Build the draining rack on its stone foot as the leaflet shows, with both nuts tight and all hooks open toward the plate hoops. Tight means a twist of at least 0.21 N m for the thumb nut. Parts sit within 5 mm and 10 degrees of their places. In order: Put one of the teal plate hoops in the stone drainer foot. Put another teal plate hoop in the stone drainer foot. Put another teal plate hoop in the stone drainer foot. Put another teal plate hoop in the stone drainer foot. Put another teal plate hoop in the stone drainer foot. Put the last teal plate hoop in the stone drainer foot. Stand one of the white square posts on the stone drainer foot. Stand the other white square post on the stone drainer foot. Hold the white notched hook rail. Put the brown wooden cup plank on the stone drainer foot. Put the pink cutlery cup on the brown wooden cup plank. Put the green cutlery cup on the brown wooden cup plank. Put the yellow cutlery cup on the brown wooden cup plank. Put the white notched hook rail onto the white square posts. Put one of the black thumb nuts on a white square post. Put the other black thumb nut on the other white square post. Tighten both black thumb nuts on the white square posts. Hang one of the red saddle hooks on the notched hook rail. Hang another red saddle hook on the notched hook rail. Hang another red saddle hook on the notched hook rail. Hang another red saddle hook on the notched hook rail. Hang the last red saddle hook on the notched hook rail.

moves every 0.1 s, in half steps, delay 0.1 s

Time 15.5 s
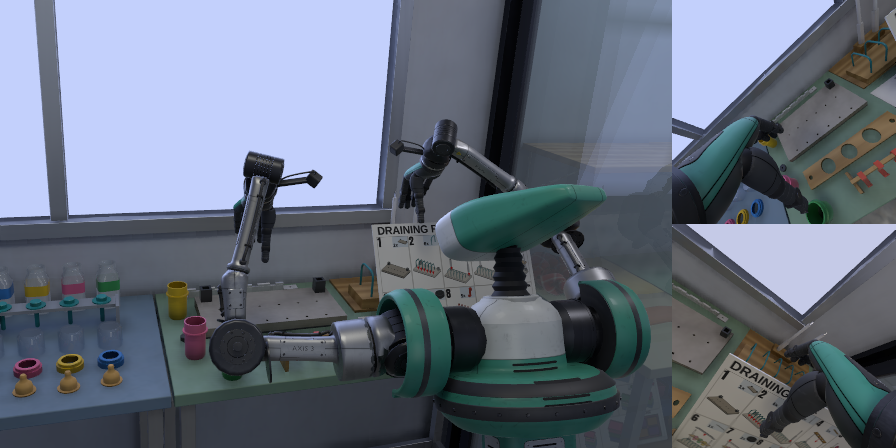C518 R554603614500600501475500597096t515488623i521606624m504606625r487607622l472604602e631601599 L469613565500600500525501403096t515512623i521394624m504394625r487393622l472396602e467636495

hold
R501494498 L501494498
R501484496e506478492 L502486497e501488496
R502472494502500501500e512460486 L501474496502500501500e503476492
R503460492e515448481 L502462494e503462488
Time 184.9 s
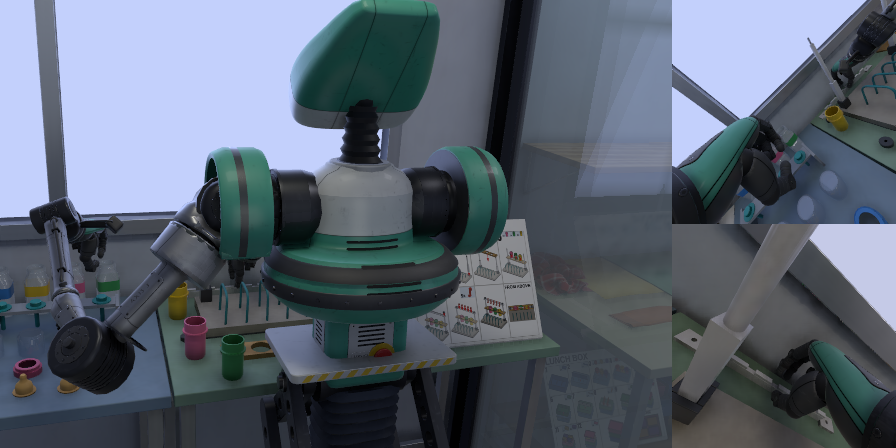C518 R446666645491596526468473591024t515528624i524566626m506566625r490540566l478539560e535598587 L384628566500595531499531405006t518468606i518437608m507457574r490460566l479461560e419622459

R500516508e495518488
R499520510501500502500i500499499e491518487
R500526506t500501500m500499500e490520485
R501524504e492518485
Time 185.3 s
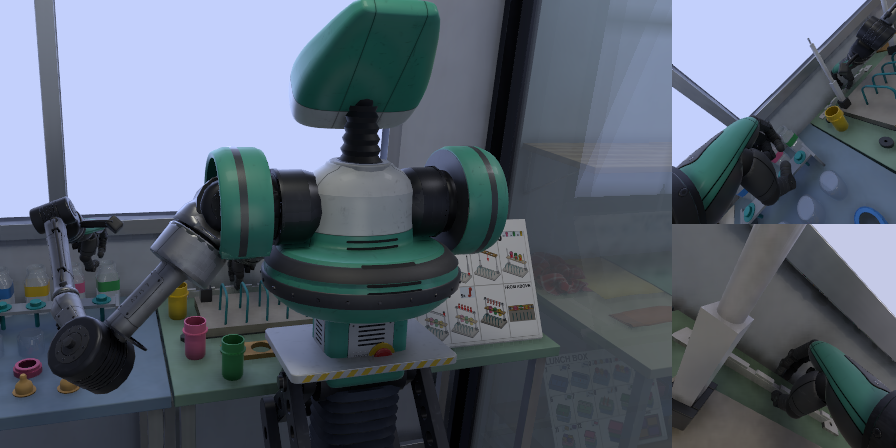C518 R445669647490596526468473591023t515528624i524566625m506566625r490540566l478539560e534602585 L384628566500595531499531405006t518468606i518437608m507457574r490460566l479461560e419622459

R500518500e493516488
R500512500e496512491
R500506500
hold
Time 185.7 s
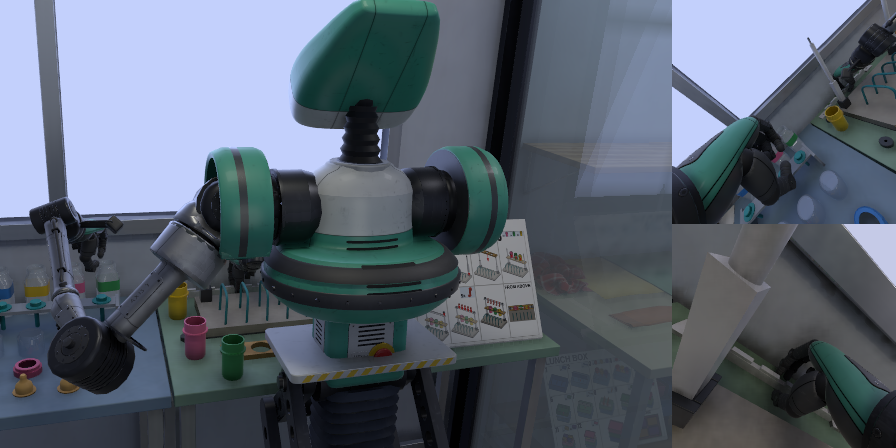C518 R445674648490596526469472591022t515528624i524565625m506565625r490540566l478539560e533605582 L384628566500595531499531405006t518468606i518437608m507457574r490460566l479461560e419622459

hold
Rt500503500i500497500m500495500
hold
Rt500503501i500497501m500495500
Rt500503501i500497501m500495500
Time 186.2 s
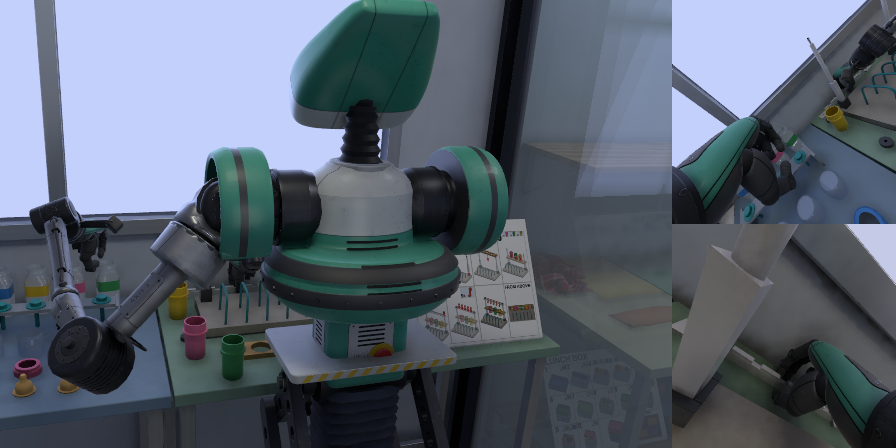C518 R445674648490596526469472591017t515531624i524563625m506562625r490540566l478539560e533605582 L384628566500595531499531405006t518468606i518437608m507457574r490460566l479461560e419622459

Rt500504500i500496500m500495500
Rt500505500i500494500m500500499
Rt500506500i500494500m500501500
Rt500503500i500494500m500502500
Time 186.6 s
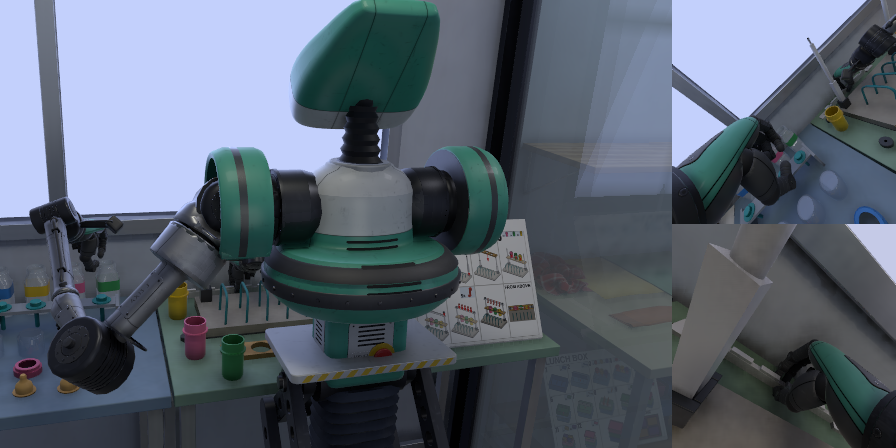C518 R445674648490596526469472591007t515535625i524557626m506558625r490540566l478539560e533605582 L384628566500595531499531405006t518468606i518437608m507457574r490460566l479461560e419622459

Rt500504499i500497499m500499500
Rt501511496i498494497m499495498r500500498l501500498
Rt502518493i497491496m499492497r500500497
Rt502520492i497489495m499492496r500500497l501500497
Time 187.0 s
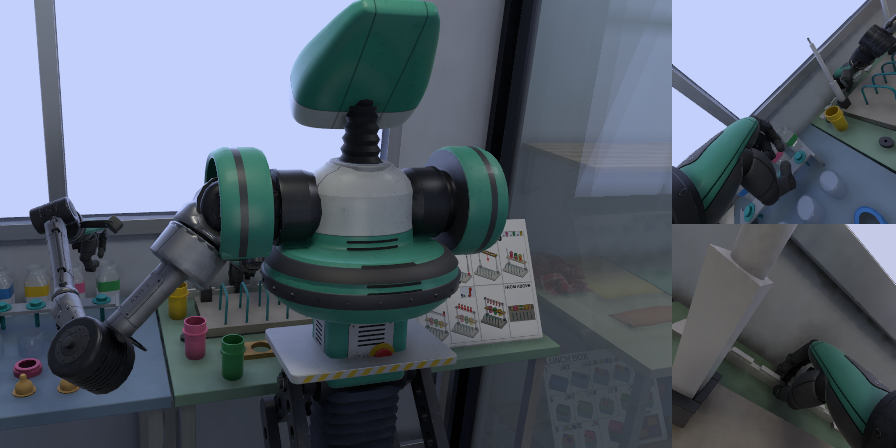C518 R445674648490596526469472591005t515537625i524556626m506558625r490540566l479539559e533605582 L384628566500595531499531405006t518468606i518437608m507457574r490460566l479461560e419622459

Ri498488495m500491496r500500497
Rr500500497l501501497
Rr500500497
Ri498489496m499492497r500500497l500500498
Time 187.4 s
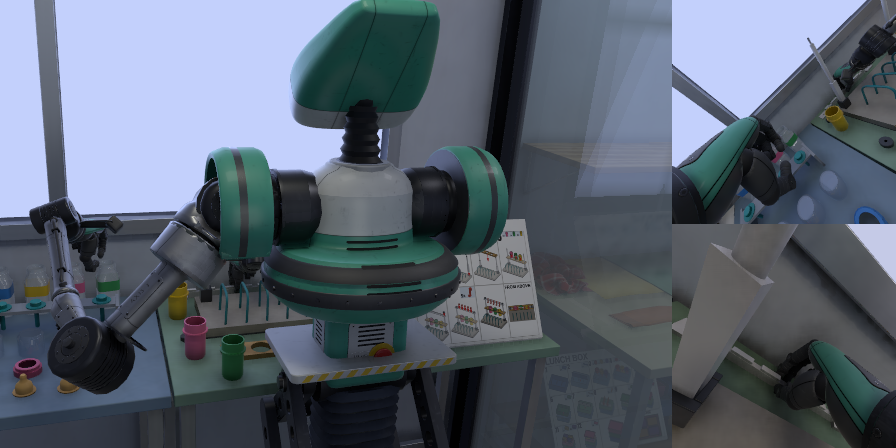C518 R445674648490596526469472591003t515538624i524556625m506556624r490540561l479540555e533605582 L384628566500595531499531405006t518468606i518437608m507457574r490460566l479461560e419622459

Rr500501497l500500498
R501496498
R501492498m500492496r500501498l500501498
R502484499
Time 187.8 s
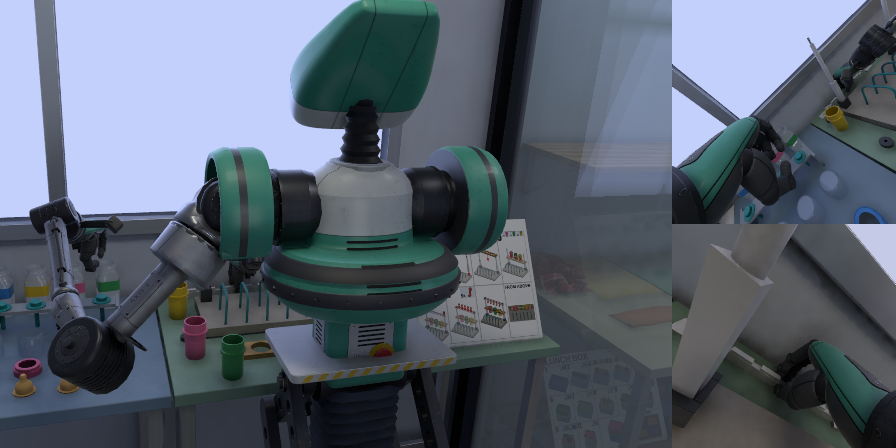C518 R445673648490596526469472591003t515538624i524555626m506556625r490541558l479540553e533605583 L384628566500595531499531405006t518468606i518437608m507457574r490460566l479461560e419622459

R502472499
R503460497r500501499l500501499
R502452492
R503458490
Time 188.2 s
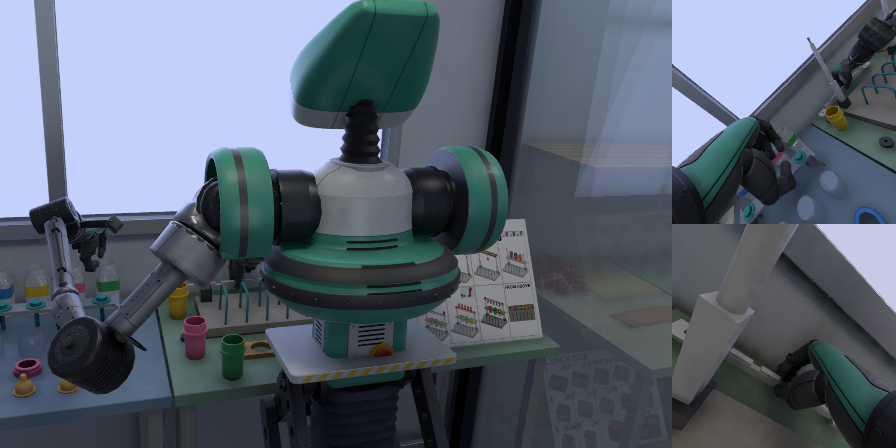C518 R446667647490596526469472591003t515538624i524555625m507556625r490541557l478541551e537603586 L384628566500595531499531405006t518468606i518437608m507457574r490460566l479461560e419622459

R502468494r499501499
R501480496
hold
hold
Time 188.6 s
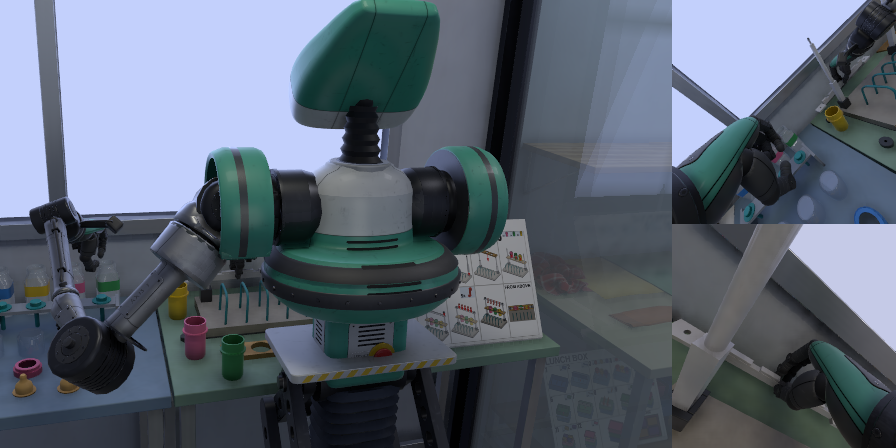C518 R446661646490596526469472591003t515538624i524555625m507556625r490542556l478541551e539602588 L384628566500595531499531405006t518468606i518437608m507457574r490460566l479461560e419622459

R500498500
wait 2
R501490498
R502478494
R505458491e515480514
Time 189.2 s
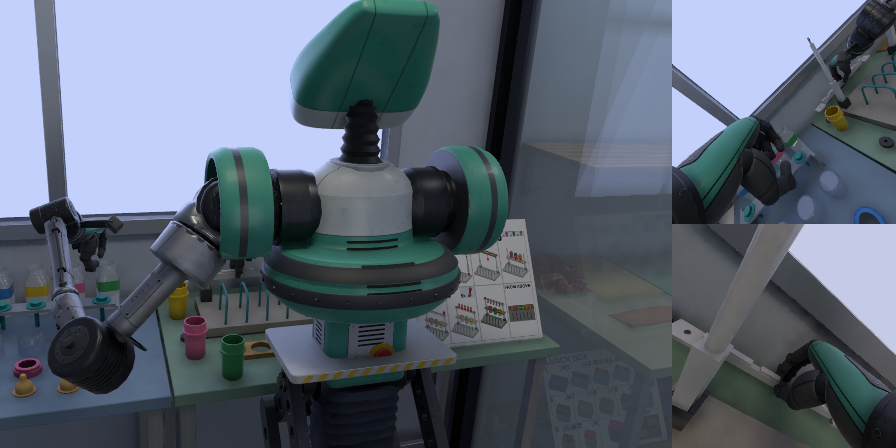C518 R446660645490596526469472591003t515538624i524555625m507556625r490542556l478541551e540601588 L384628566500595531499531405006t518468606i518437608m507457574r490460566l479461560e419622459

R506440487e518474519
R506426485e520470520
R504420485e518470519
R503410488e514464518
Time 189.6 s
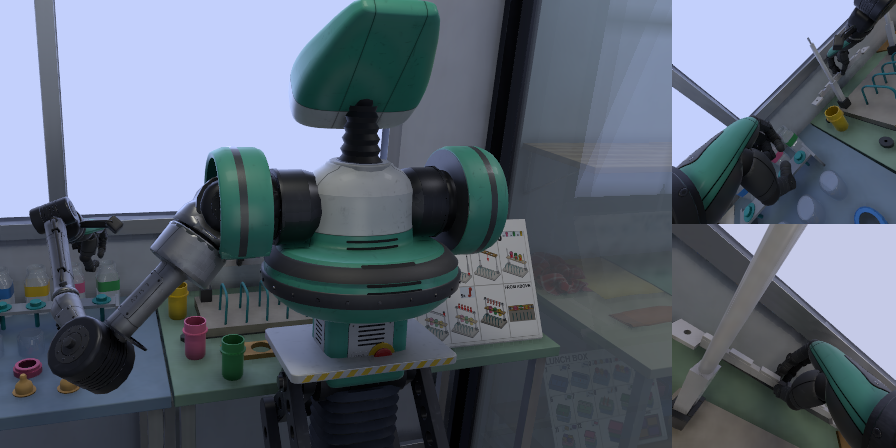C518 R447649643490596526469472591003t515538624i524555625m507556625r490542556l478541551e543597591 L384628566500595531499531405006t518468606i518437608m507457574r490460566l479461560e419622459

R503402488e508460517
R502392492e507456514
R502388494e503454511
R503392497e497454510
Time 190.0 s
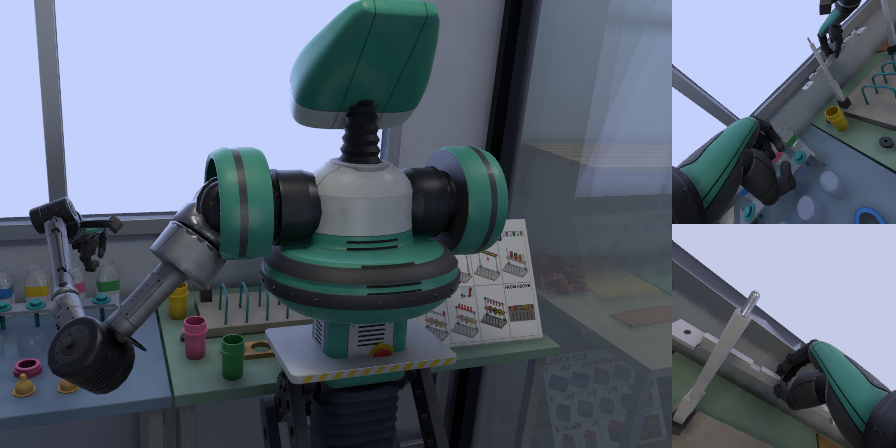C518 R448629640490596526469472591003t515538624i524555625m507556625r490542556l478541551e546589595 L384628566500595531499531405006t518468606i518437608m507457574r490460566l479461560e419622459

R502404499t503520492r500501500e496456507
R501430498
R501456498
R501478498
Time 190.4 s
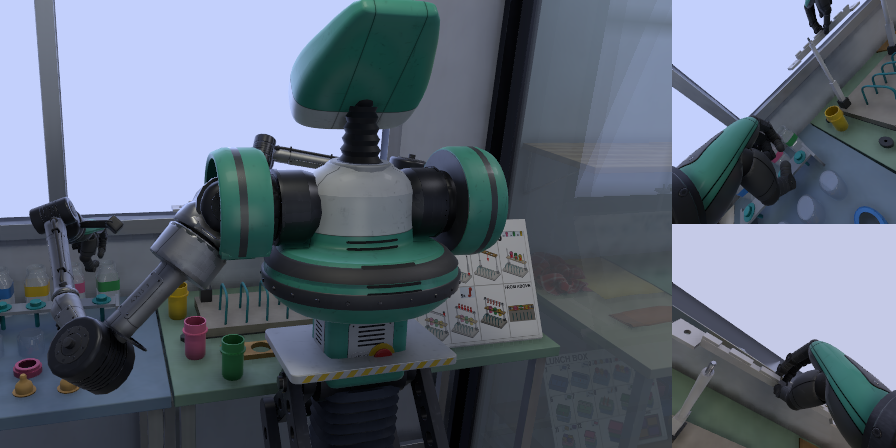C518 R448609640490596526469472591003t515538624i524555625m507556625r490543556l478541551e546580596 L384628566500595531499531405006t518468606i518437608m507457574r490460566l479461560e419622459

hold
hold
hold
R500494500e495510497 L500494500
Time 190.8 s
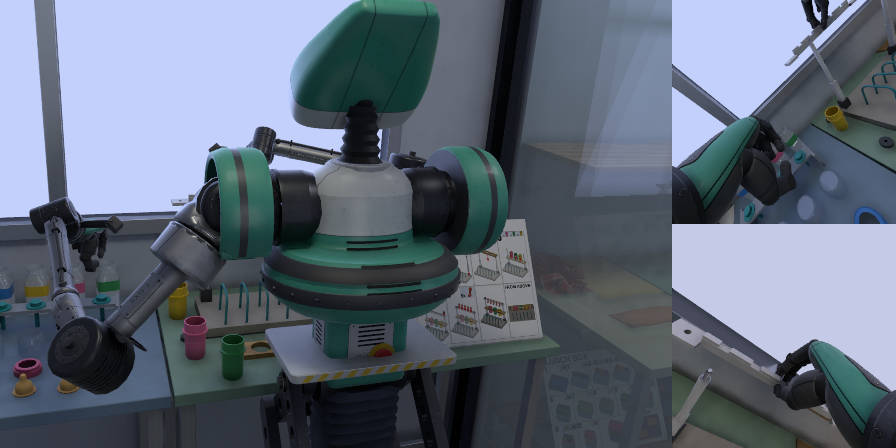C518 R448607640490596526469472591003t515538624i524555625m507556625r490543556l478541551e546579596 L384628566500595531499531405006t518468606i518437608m507457574r490460566l479461560e419622459

R501478498e489524487 L501480498e503488503
R501460498e483524477 L501462498e505474505
R501448498e479514470 L501450498e503462505
R502446499e478506467 L502446499e499456504
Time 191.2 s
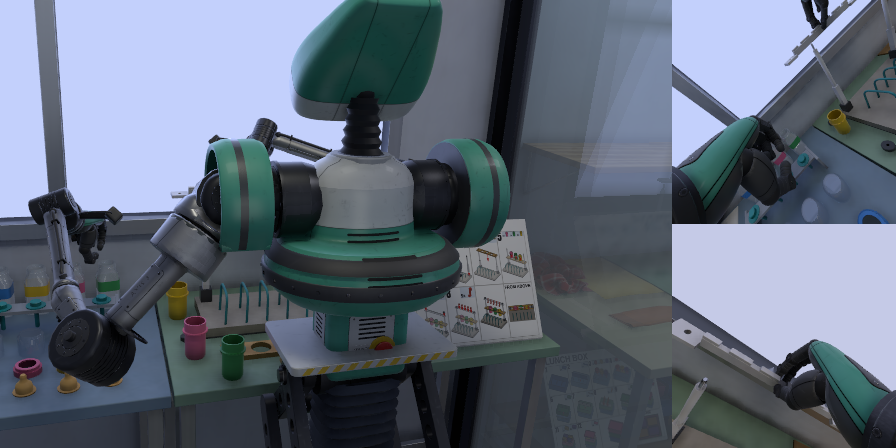C518 R448599640490596526468472591003t515538624i524555625m507556625r490543556l478541551e543583592 L383621565500595531499531405006t518468606i518437608m507457574r490460566l479461560e419618461

R501454498e478500467 L502450501e499458502
R500464500e478498467 L499460502e502460501
R499476502500502500500e478500465 L499474502e506464500
Re481512470 Le508480500
